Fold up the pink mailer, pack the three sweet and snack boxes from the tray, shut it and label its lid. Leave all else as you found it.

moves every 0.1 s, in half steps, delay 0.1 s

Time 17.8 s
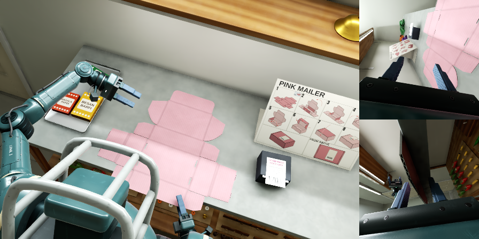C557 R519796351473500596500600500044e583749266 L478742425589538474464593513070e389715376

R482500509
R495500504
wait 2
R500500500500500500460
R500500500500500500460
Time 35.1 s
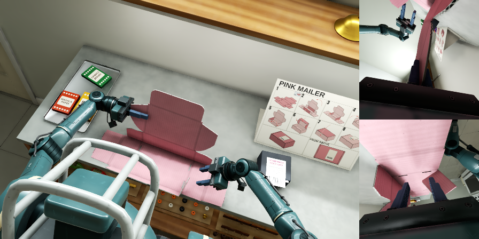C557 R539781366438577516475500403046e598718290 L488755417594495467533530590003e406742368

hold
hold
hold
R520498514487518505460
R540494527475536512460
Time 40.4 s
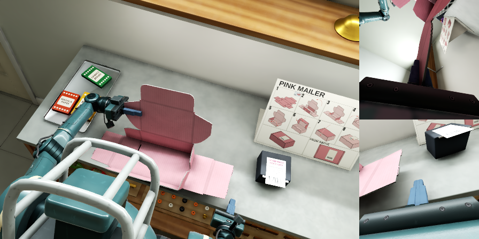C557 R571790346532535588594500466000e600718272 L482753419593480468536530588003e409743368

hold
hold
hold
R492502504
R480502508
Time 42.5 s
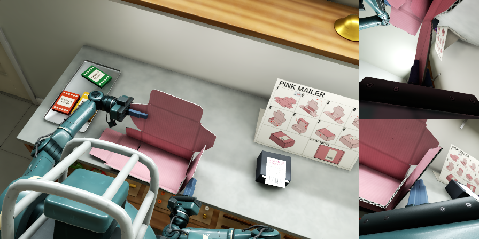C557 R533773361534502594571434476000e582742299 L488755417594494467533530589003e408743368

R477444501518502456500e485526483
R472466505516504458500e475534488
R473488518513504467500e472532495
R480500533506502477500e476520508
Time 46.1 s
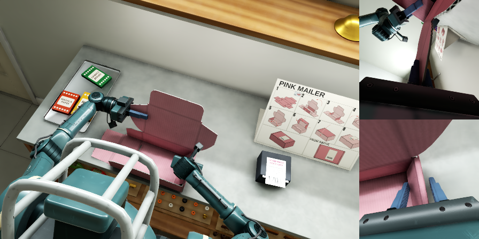C557 R531788383517587547594500466046e573749304 L488755417595493468532530590003e407744367

hold
hold
R502502501500500500460
R502502501500500500460
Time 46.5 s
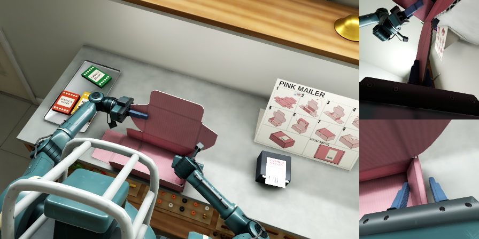C557 R531788383516587547594501466046e574748303 L488755417595493468532530590003e407744367

R503500499499500497460
hold
R499500502500500500500
hold
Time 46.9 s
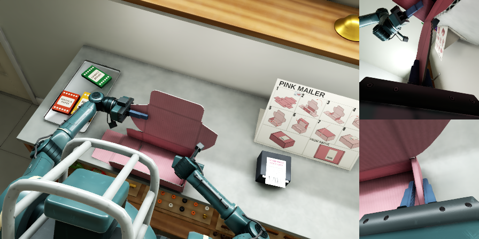C557 R532788383517587547594500466019e574748303 L488755417594493468533530590003e407744367

hold
R493502503
R496502502
R499502502
R502502501
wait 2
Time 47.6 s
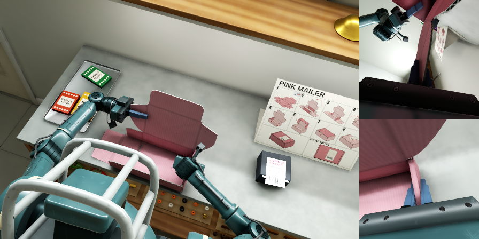C557 R533788382517587547594500466009e574748303 L488755417595493468532530590003e407744367

R502506501500498500508
R502510501
R502516501
R502522501
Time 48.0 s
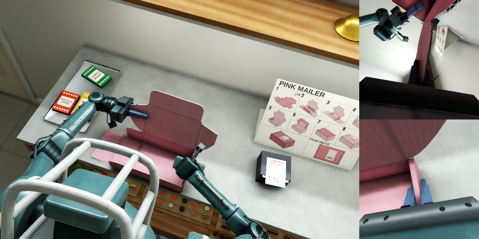C557 R533788382517587547594500466009e574748303 L488755417595493468532530590003e407744367

R500526500
R500530500
R501532498500500500508
R502532501
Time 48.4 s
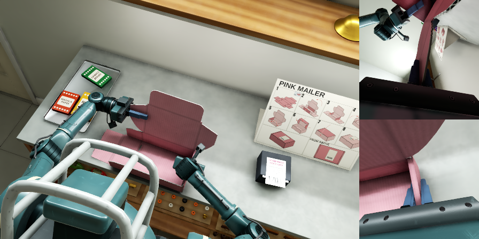C557 R533790382517587547594500466009e574748303 L488755417595493468532530590003e407744367

R502534501
R502534501
hold
R502534501
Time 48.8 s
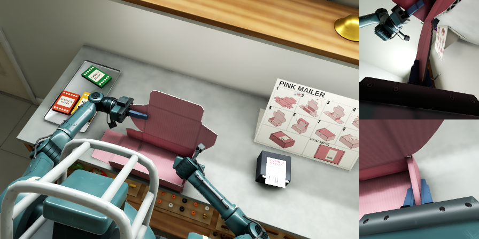C557 R533790382516588545594500466010e574748303 L488755417595493468532529590003e407744367

hold
hold
R502492504504500498510
R502482504507498497505
R501482506
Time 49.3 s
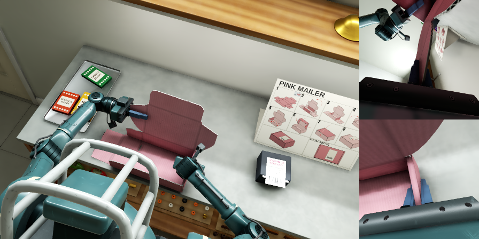C557 R533790382516589543594500466011e574748303 L488755417595493468532530590003e407744367

hold
R502498501503500499500
R502500501
hold
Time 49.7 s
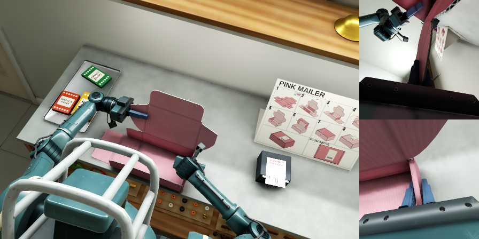C557 R533788382517587547594500467015e575748303 L488755417594493468533530590003e407744367

hold
hold
hold
L500500500500500500500
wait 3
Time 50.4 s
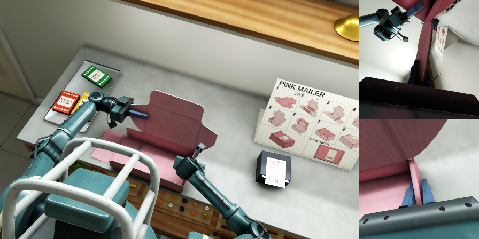C557 R533788382517587547594500467015e575748303 L488755417594493468533530590003e407744367

R500500500500500500485 L502500501500500500540
L502500501500500500540
L500500500500500500538
hold
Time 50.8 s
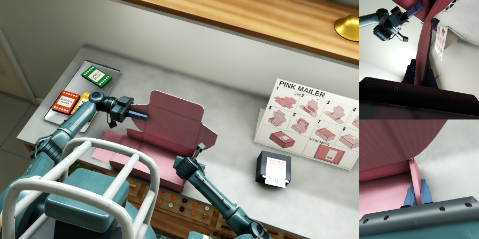C557 R533788382517587547594500467009e575748303 L488755417594493468533530590021e407744367

hold
hold
hold
hold
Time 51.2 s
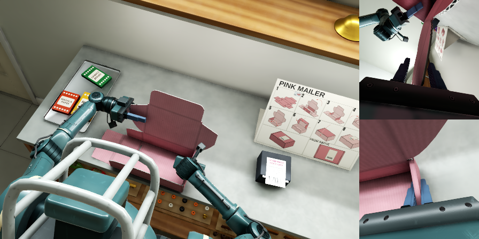C557 R533788382517587547594500466009e575748303 L488755417594493468532530590045e407744367

L500504500
L498508499499500504500
L488510499503504514500
L461504507510510528500
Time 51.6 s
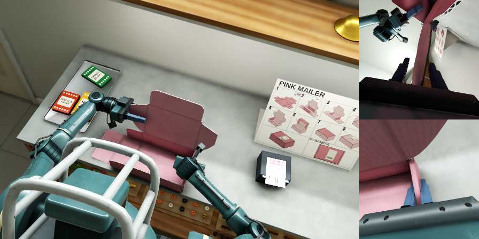C557 R533788382517587547594500466009e575748303 L488756417595496468532531589046e407744367

L433498513517516546500
L411494517523520559500
L407494519522520561500
L423494518517516550500
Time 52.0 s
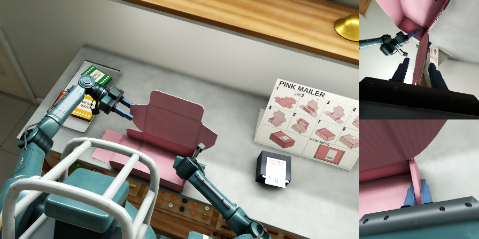C557 R533788382517587547594500466009e575748303 L473756419585532459532530590046e399734372

L445496513511512534500
L475498505506506516500
Le497490505
hold
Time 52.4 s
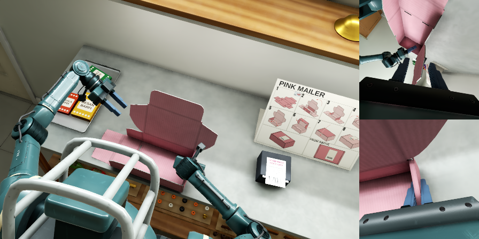C557 R533788382517587547594500466009e575748303 L464755422573552456532531590046e397725376

L502500501
hold
L499510504499494504460
L498534513499482519460
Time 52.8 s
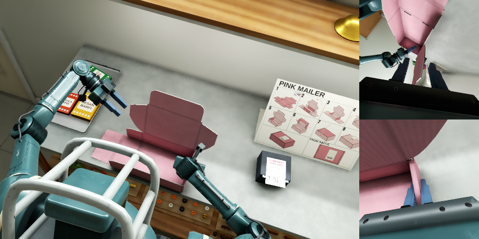C557 R533788382517587547594500467009e575748303 L464755422573552456532531590044e396724376

L499560523497470532460
L504584529499460540500
L513596523499462538500
L527586506499476523500e514516497
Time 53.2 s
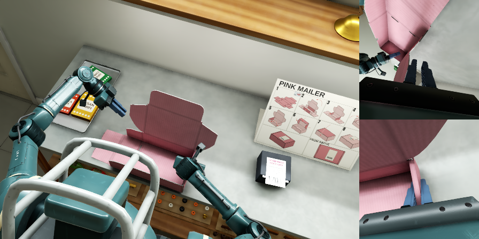C557 R533788382517587547594500467009e575748303 L464766426568566469507536593013e395725375

L538566490
L537544474
L525528459
L504514445502500501500
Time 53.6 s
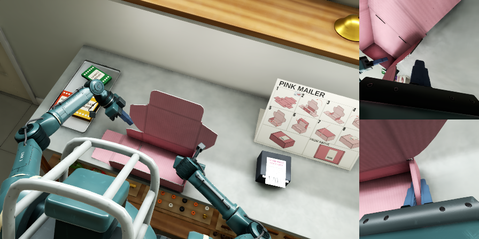C557 R533788382517587547594500467009e575748303 L471781424564573476493537593000e398730374

L491508431502498501500
L493504428502492501500
L507506430499482504500
L527506436500468507500
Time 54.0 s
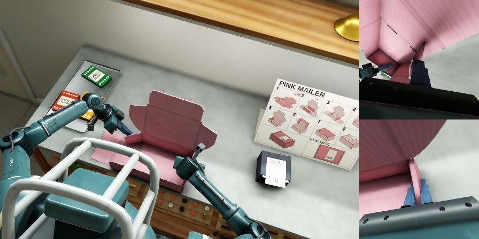C557 R533788382516587547595500467009e575748302 L471784409564574480489535593000e386733367

L544506446500458510500e472492488
L558504462501452513500e499496502
L567500483499448512500e527504514
L573502503499448509500
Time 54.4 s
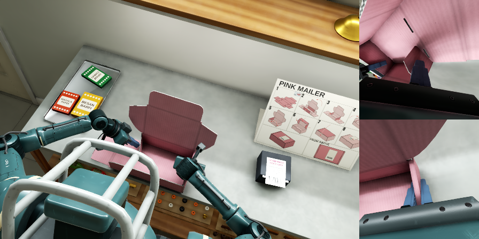C557 R533788382516587547594500467009e575748302 L480785400561579500458532585000e380732364

L567500519499454509500
L551500528500468507500
L529500525499484504500
L504500508500498500500
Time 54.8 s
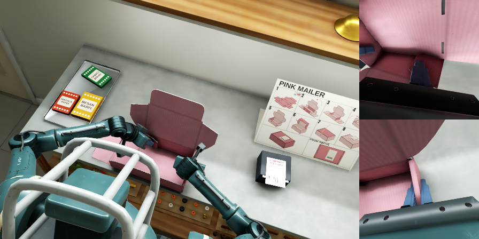C557 R533788382517587547594500466009e575748303 L493785403554583516434530569000e392735369

L474498492501514496500
L438496477501532491500
L411494478501546488500
L395488491501552488500
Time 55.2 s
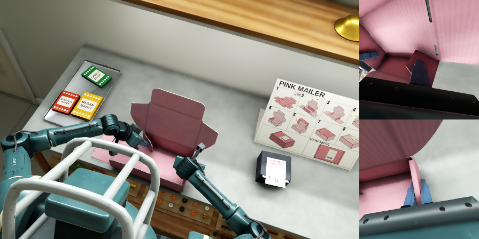C557 R533788382517587547594500466009e575748303 L487784401557581510443531576000e386734367

L392486499507556490500
L397490488520568489500
L401498471532578488500
L406504460541582489500
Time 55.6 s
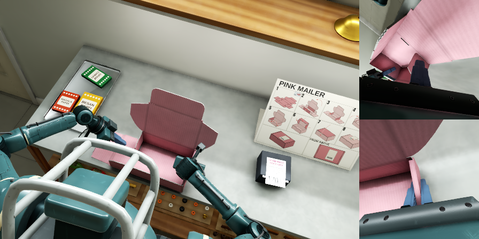C557 R533788382517587547594500467009e575748303 L463782399564576488488525596000e371728360

L415506447540576491500
L430506436528552495500
L450508427514528497500
L480510426
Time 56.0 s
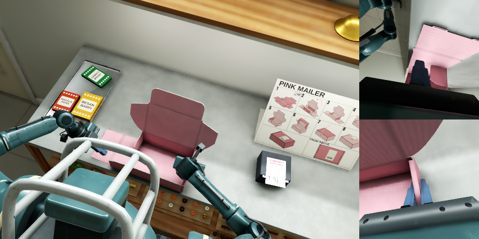C557 R533788382517587547594500467009e575748303 L447783389561577479531502595000e360723352

L502510441501502498500
L507506468
hold
hold
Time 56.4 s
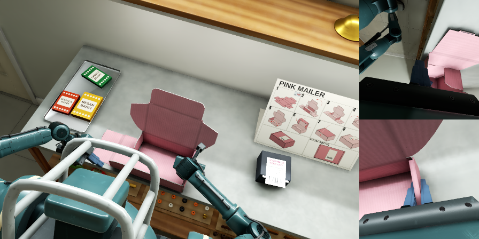C557 R533788382517587547594500467009e575748303 L445784377561577478535499594000e355720346

hold
hold
L523506491
L546510485e521520519
L555510504e533528530
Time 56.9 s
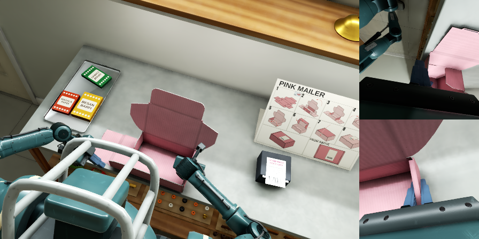C557 R533788382517587547594500467009e575748303 L447785376560577478535500594000e355721347

L548506533
L543502551500502500500
L543498558500504500500
L552494552500508500500
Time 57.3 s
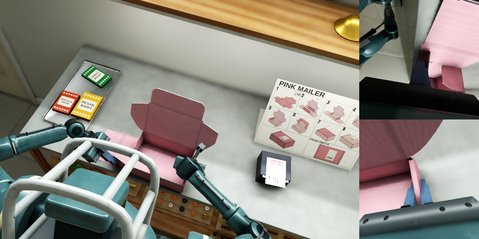C557 R533788382517587547594500466009e575748303 L458786382560576477536500593000e363727353

L562494537500514500500
L568496515502520501500
L571498495502522501500
L562500472500524500500
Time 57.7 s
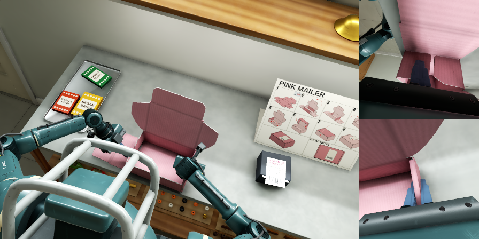C557 R533788382517587547594500466009e575748303 L472785388557577470547500588000e377733362

L553504454500524500500
L535504444500520500500e523506509
L522504447501514498500
L507502468
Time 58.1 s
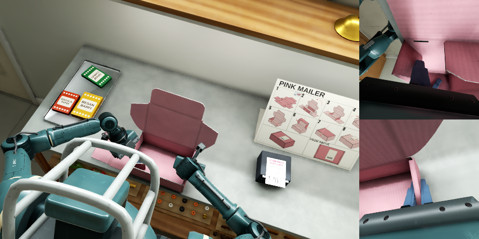C557 R533788382517587547594500467009e575748303 L481786379551577461560500580000e386735366

L497500498500500500500
L478496536499490502500
L460490562500480500500
L432480568500476500500
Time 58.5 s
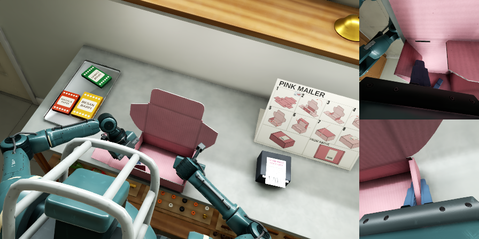C557 R533788382516587547594500467009e575748302 L479785381552577463558500582000e386735366

L414472555503480499500
L407472543518492505500
L411476534539508514500
R502500501501502503500 L419482527561526524500
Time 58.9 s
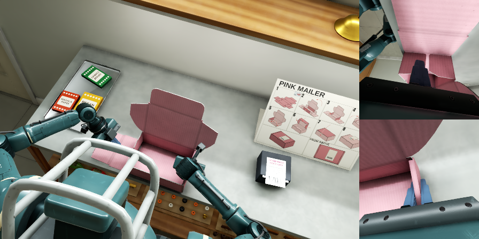C557 R533788382517587547594500467009e575748303 L461780392554581476549493587000e373729362

R502500501501502506500 L425488524577538533500
R503500499503500509500 L427488525585544536500
R504500498505500511500 L432484526587544535500
R504500498504500512500 L433482527587544535500
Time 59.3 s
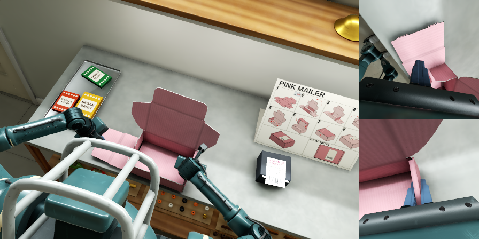C557 R533788382513586549594505466009e576748301 L445777398532594515574466557000e362720356

R503500499505500513500 L434482525587544535500
R503500499504500512500 L442494521578538531500
R503500499505500511500 L453506516569534527500
R503500499504500508500 L457518514562532526500
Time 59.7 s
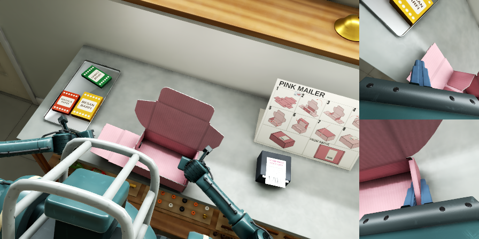C557 R534788382506586551593514467009e578747297 L432775402522577560593465510000e353713346

R501500498503500507500 L463532509556528524500
L466546504553526522500
R500500500501500503500 L470548501551526520500
L471546500548526518500
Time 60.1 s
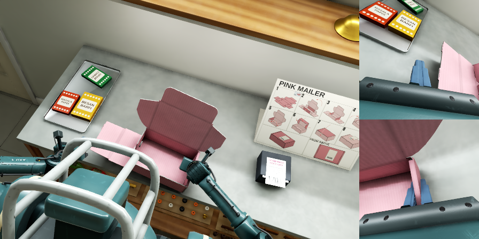C557 R534788382502585553593518467009e580747295 L425783403526552581596484479000e349714340

L477540499542522516500
L487524498527512511500
hold
hold
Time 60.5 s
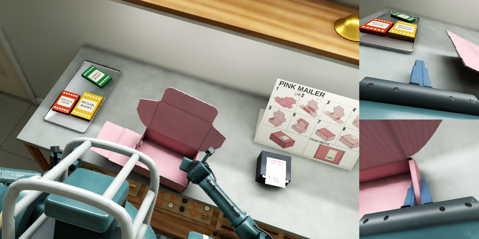C557 R534788382502585553593518467009e580747295 L420790403532534588594500465000e350720338

L500498500500500500500
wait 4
R501500498
hold
hold
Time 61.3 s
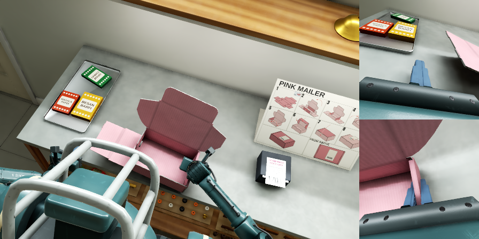C557 R534788382502585553593518467009e580747295 L420790403532534588594500465000e350720338

hold
L512500496500500500540
L524502490500500500540e508510510
L537502484500500500540
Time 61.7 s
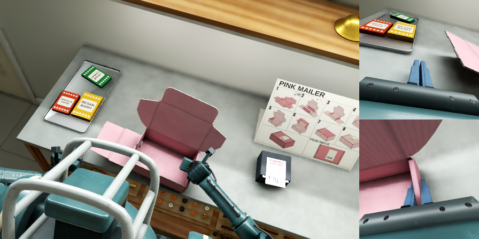C557 R534788382502585553593518467009e580747295 L422790402532534588594500465007e350720338

L547502481500500500534
L553504478
L555504477
L553502478499500497500
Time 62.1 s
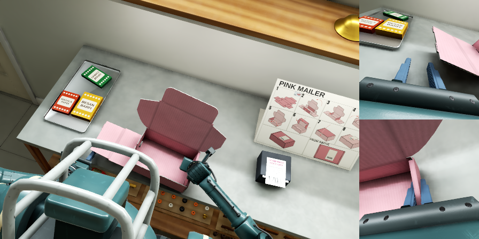C557 R535788382502585553593518467009e580747295 L432791398532534588594500465043e354726340

L555498477498500496500
L558488474492496490500
R497500501499500497500 L564476473490492483500
R496500502497500493500 L567470473486490474500
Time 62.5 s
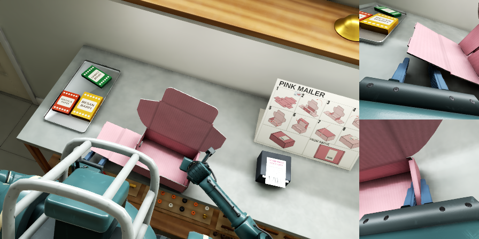C557 R534788382502585553593518467009e580747295 L442790394533535588594496467046e359734342

R494500501495500487500 L567466473485486468500
R486500503495500487500 L566460470484486463500
R486500503496500488500 L555450477486486464500e532530510
R493500500495500487500 L537436484489488470500
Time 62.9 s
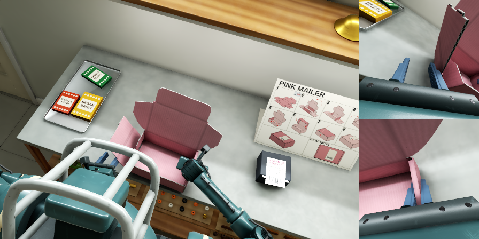C557 R534788382510586549594508466009e577747299 L457781387532537587593469479046e365742343

R494500501495500487500 L526428491493490478500
R499500502497500491500 L524438492495494489500
L534456492497500498500
L545480494496504509500
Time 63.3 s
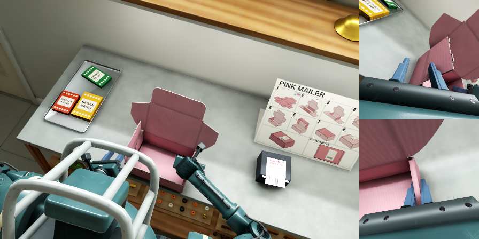C557 R533788382517587547594500466009e575748303 L463768385532538587589456487046e370745345

L550504500496510524500
L545526509494516537500
R496500499501498498500 L535542519490522544500
L528550526485520540500
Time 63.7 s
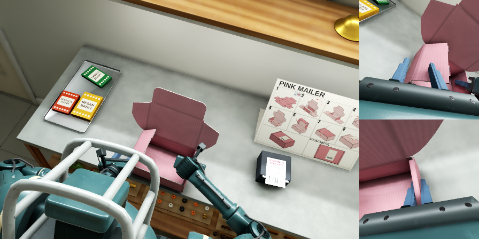C557 R534788382518587547594499465009e575748303 L472769385531548582594473480046e380749351

L520552531479514534500
L517548531475510526500
L517542531472508520500
L519540532469506520500
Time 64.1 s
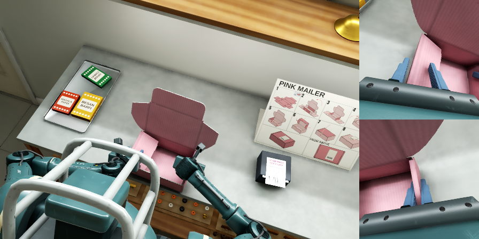C557 R533788382518586547594500465009e575748303 L477778391527563572596490473046e387747357

L518536534469506520500
L514532533469508520500
L506528531473510518500
L499520523482508512500
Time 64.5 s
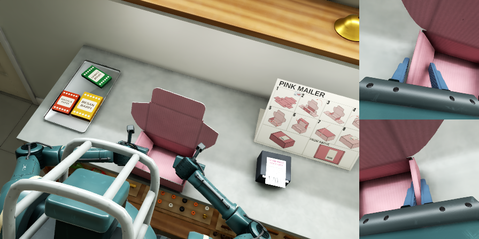C557 R533788382518586547594500465009e575748303 L481786398520583552595498468046e394744363

L492510516491504506500
L492504509
hold
hold
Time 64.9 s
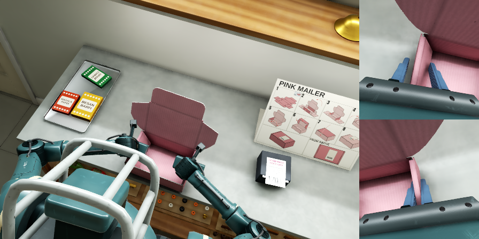C557 R533788382518586547594500465009e575748303 L480788401518587546593499464046e396742366

hold
L499500502502498501460
L499500502502498501460
L499500502502500501460
L497498501503500499467
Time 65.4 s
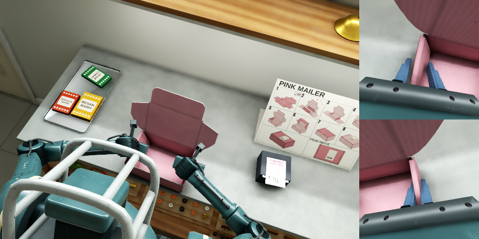C557 R533788382517586547594500466009e575748303 L480788401517587546594500465033e396742366

hold
L496502502
hold
L493504503
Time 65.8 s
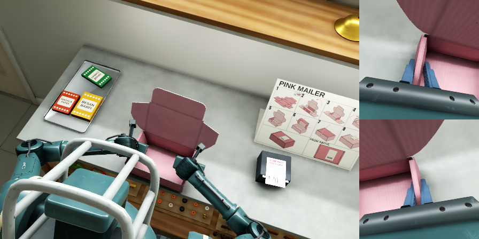C557 R533788382517586548594501466009e575748303 L480788401519587546594498465021e395742365

L491506503
L491506503
L492506504
hold
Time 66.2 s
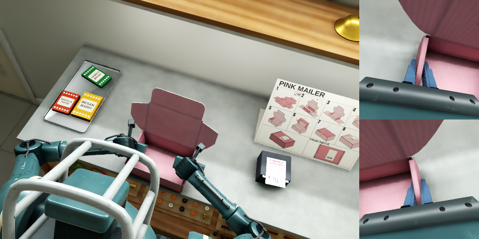C557 R533788382517586547594500466009e575748303 L479788401520586547594498465013e394742365

hold
L499506502501498503497
L499512502
L499518502
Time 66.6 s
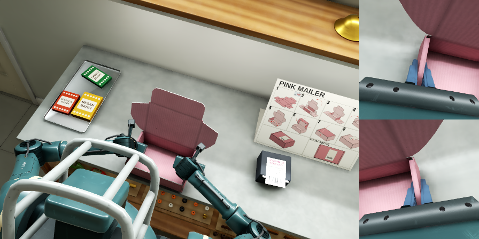C557 R533788382517586547594500466009e575748303 L479788401518586547594499465009e394742365

L499524502499500502500
L499528502499500502508
L497532501
L499526502501498503508
